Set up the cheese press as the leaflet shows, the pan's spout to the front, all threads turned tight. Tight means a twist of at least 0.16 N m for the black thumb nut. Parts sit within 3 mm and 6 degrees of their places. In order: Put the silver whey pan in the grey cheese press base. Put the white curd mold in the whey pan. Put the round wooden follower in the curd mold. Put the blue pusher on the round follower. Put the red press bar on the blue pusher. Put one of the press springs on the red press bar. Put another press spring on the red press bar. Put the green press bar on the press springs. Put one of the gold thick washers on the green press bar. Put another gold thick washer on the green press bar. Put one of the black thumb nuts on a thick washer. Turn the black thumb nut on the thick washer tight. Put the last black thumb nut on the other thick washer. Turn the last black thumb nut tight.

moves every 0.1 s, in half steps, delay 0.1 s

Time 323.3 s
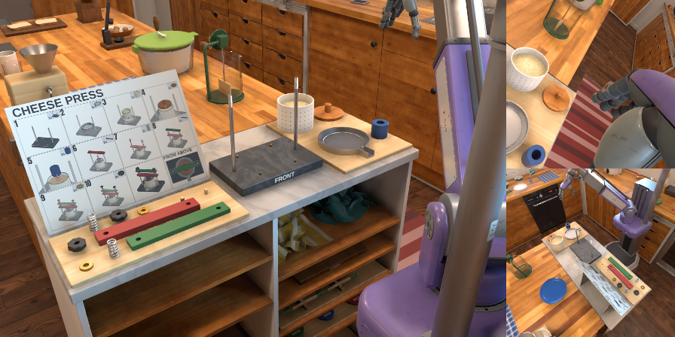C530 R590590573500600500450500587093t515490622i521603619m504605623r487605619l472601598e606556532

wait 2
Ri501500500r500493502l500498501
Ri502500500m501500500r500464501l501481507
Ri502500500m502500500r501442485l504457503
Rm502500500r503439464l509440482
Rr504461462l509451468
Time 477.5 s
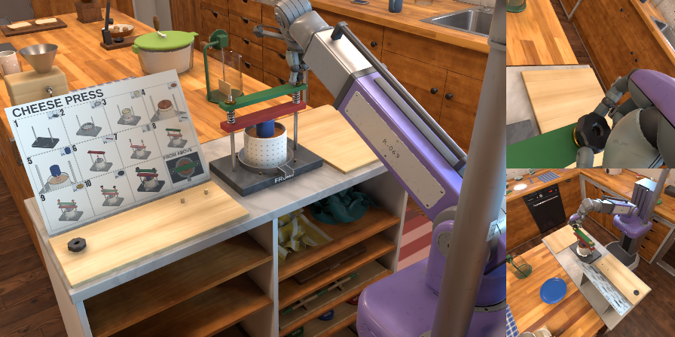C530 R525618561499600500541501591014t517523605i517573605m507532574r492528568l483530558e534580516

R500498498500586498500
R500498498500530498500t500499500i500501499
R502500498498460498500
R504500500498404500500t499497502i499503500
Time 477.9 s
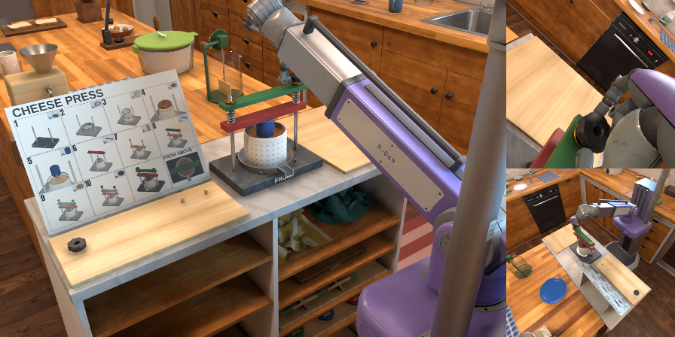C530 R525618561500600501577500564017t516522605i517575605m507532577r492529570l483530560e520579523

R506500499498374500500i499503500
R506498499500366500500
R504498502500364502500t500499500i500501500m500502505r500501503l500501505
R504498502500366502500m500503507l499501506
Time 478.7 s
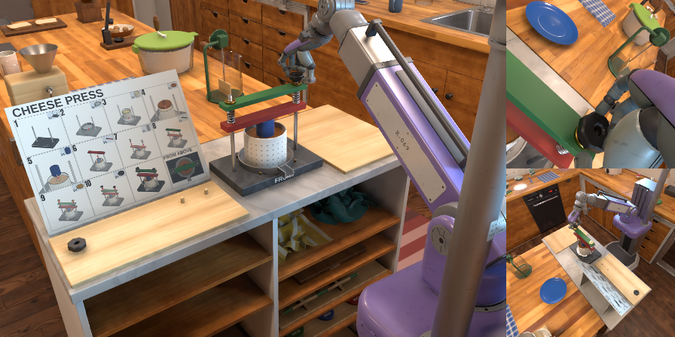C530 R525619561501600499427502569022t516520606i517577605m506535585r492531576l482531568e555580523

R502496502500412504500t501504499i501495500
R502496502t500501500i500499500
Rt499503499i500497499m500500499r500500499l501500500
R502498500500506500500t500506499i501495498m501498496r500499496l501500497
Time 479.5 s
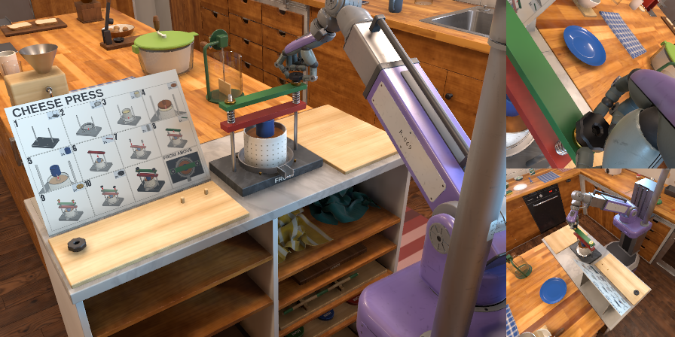C530 R525619562500600499421501561016t517523605i517573605m506534582r492530574l483531566e559580530

R500498498502636500500t501505499i500495499m500499496r500499496l501500496
R500498498502634500500t501506498i500494498m500499496r500499496l501500496
R500498498502636498500i500493498m500499496r500499496
R500498498502636498500i501495498
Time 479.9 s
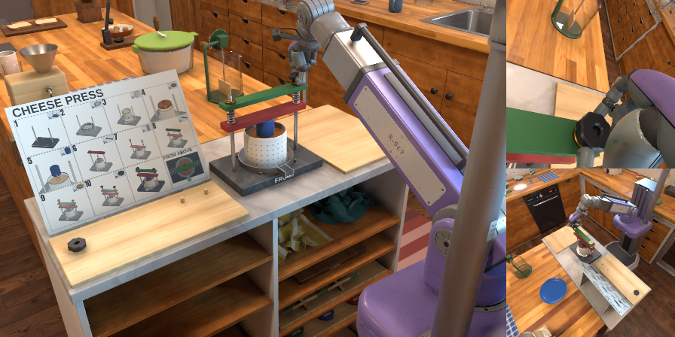C530 R525619561499600499497501600014t516523604i517573605m507532577r492529570l483530561e545581517

R500498498502636498500t500501500i500498500m500500501r500500501l500500501
R500498498502628498500t499499500i500501500m500501503r500501502l500500502
R500496498500586496500
R500498500500530496500t500499501i500501500
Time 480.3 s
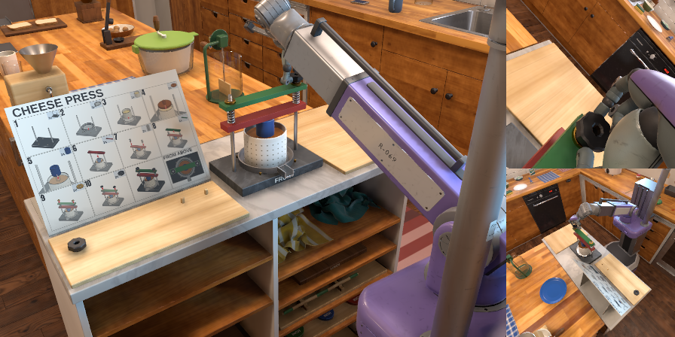C530 R525619561499600501574500567016t516522605i517574605m507532577r492529570l483530561e524580521

R502500500498460498500t500499501i500501500
R504500500498406500500t500497502i500503500
R506498499498374500500t500497501
R506498499500364502500m500501502r500500502l500500502
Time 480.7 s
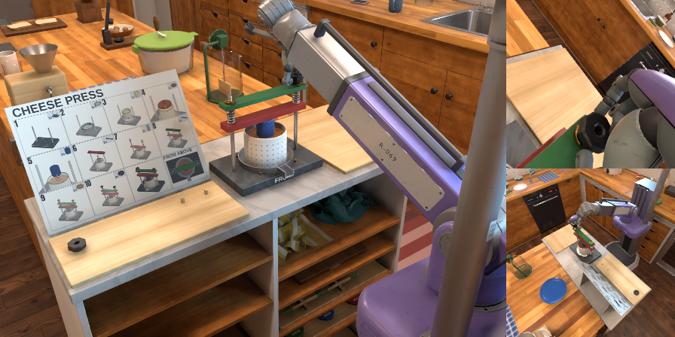C530 R525619561500600499550501587019t516520606i517577605m507532578r492529571l483530562e526580520

R504498500500364502500m500502505r499501503l500501505
R504498502500366502500m500503506l500501505
R502496502502366504500m500502506r499501503l500501505
R502496502500364504500t501502499i500498500m500502504r500501504l500502505
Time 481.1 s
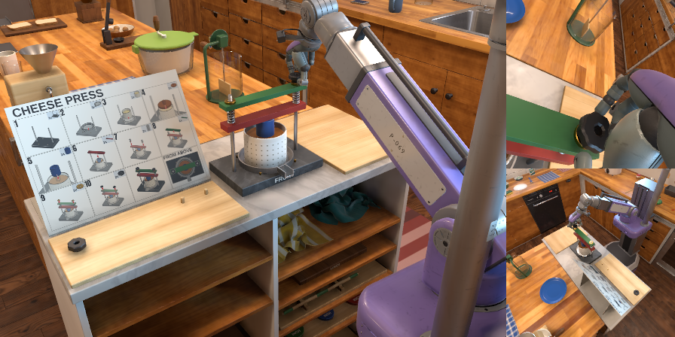C530 R525619561501600499464502593023t516519606i517578605m507535583r491530574l483531566e547581518

R502498502500364504500t501504498i500495500
R502498504500372504500t501504498i500495500l500501503
R502496504500414504500t501504499i501495500
Rt500501500i500499500
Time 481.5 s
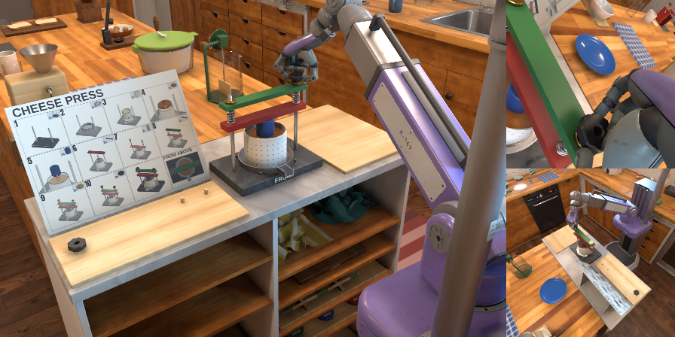C530 R525619562501600500406501534018t517522605i517574606m507536586r492531578l482532570e559580533

Rt499504499i500496498m500500499r500500498l500500499
R502498500498506500500t500506499i501494498m500498496r500499496l501499496
R502498498500548500500t500503499i501497498
R502498498500596500500t500504499i501496499m500498496r500499496l501499496
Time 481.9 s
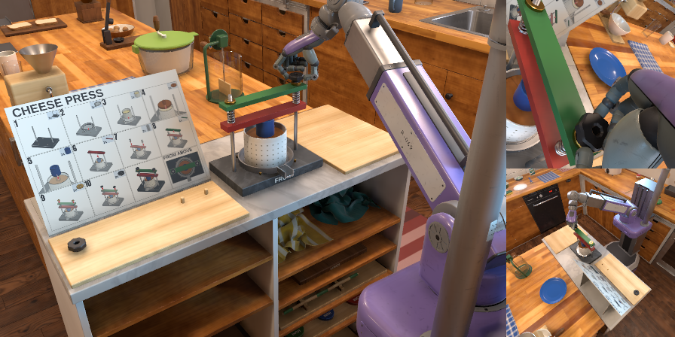C530 R525619562500600499404500530016t517523605i517573605m507535584r492531576l482532568e560580537

R502500496500626500500i500497499m500498496r500499496l501499496
R502500498500632500500i500495499m500499496r500499496
R502498498502634500500t501505499m500499496r500499496l501500496
R500498498502636498500i501494498m500499496r500499496l501500497
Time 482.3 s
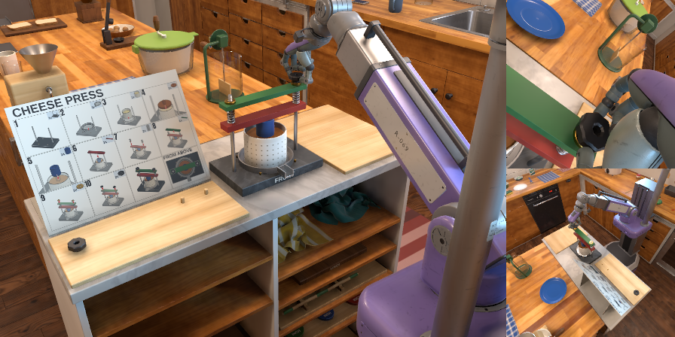C530 R525619562500600498455501589015t516523604i517573605m507533579r492530572l483530563e553581522

R500498498502636498500t501506498i501493497m500499496r500499496l501500497
R500498498502636498500t501505498i501494498
R500498498502634498500t500502500i500498500m500500501r500500501l500500501
R498498498502626498500t500499500i500501500m500501503r500501502
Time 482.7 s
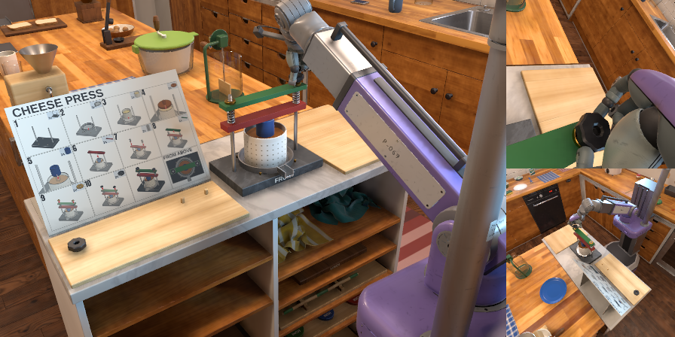C530 R525619561499600500541501591015t517523604i517573605m507532575r492528568l483530560e534580516

R500496498500586496500i500501500
R500498500500532498500t500499501i500501500
R504498500498460498500t500499501i500501500
R504500500498404500500t499497502i499503500
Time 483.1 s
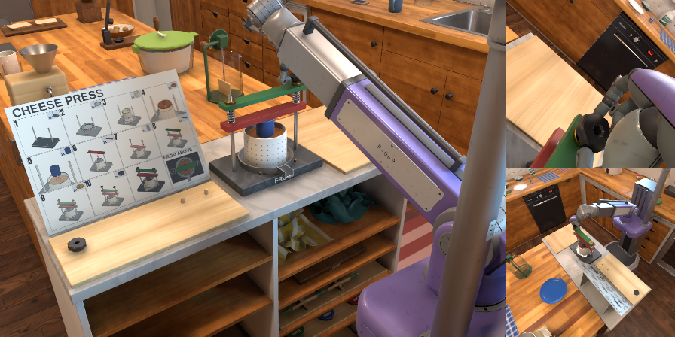C530 R525619561499600501577500564017t516522605i517575605m507533578r492529571l483530561e520579523

R506500497498374500500
R504498500500366500500t500497501m500501503r500500503l500500502
R504498502502364502500m500502506
R504498502502366502500m500502507r499502504l499502508
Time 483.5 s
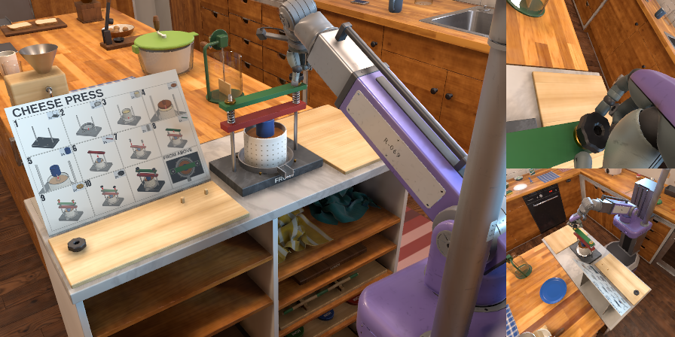C530 R525619561501600499507501600022t516519607i516578605m507534580r492529572l483530562e536580516

R504498502500366504500m500502505r499502504
R502496502500364504500t500502499i500498500m500502504r499502504l499502507
R502498504500362504500t501504498i501495500
R502496504500372504500t501504498i501495500r500500501
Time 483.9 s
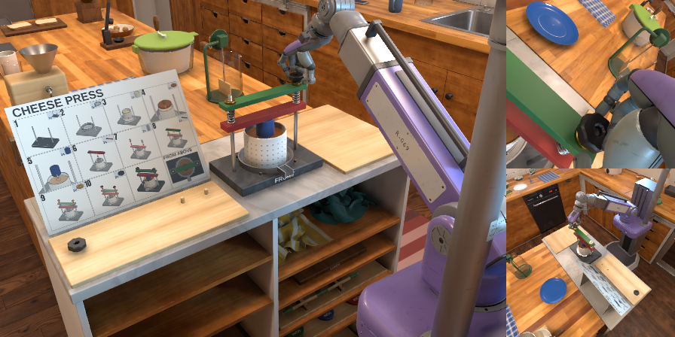C530 R525619561501600499427501568023t516519606i516577605m507536586r491532578l482532569e555581523

R502496502500414502500t501504498i501495500
R502496500498462502500t501504499i500499500
R502498498t499502500i500497499m500499499r500499499l501500500
Rt500505499i501494497m500498496r500499496l501499497
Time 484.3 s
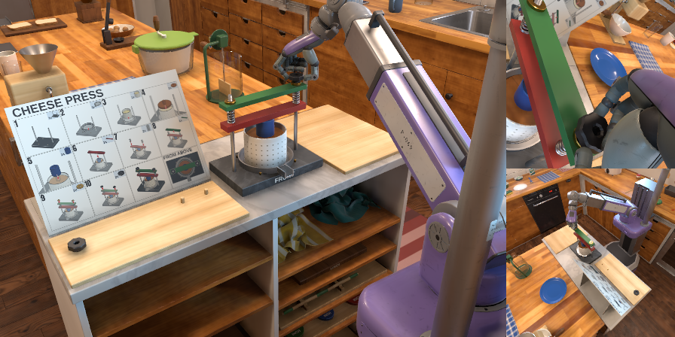C530 R525619562500600500403500526018t518522605i517574606m507537587r491532579l482532570e560580537

Rt499507498i501491496l502499496
R502498500500526500500t500507498i501492497m500498496r500499496
R502498500500574500500t500508498i501492498m500498496r500499496l502500496
R502498498502614500500m500498496r500499496l501499496
